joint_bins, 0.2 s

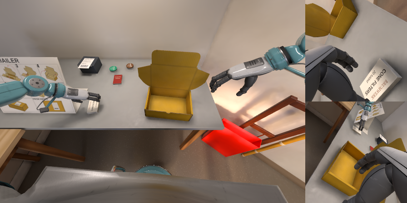R joints 57 60 -32 109 102 -87 -38, 436 -258 238, 0 0 -100, 18 98 0, 79, tips 15 0 124, 21 94 126, 4 94 125. L joints 68 78 -85 95 120 -37 -91, 472 381 62, 33 7 -94, -21 98 0, 80, tips 15 1 124, 22 -94 125, 4 -94 125. Torso joints 291. Base. Head 4 55. Camera 146 5 555, 57 4 -82, 7 -100 0

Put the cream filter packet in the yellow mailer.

128 128 128 128 128 128 128 210 128 128 128 128 128 128 128 128 128 119 123 128 122 133 134 118 211 128 128 128 128 128 128 128 128 128 128 128 128 128 128 128
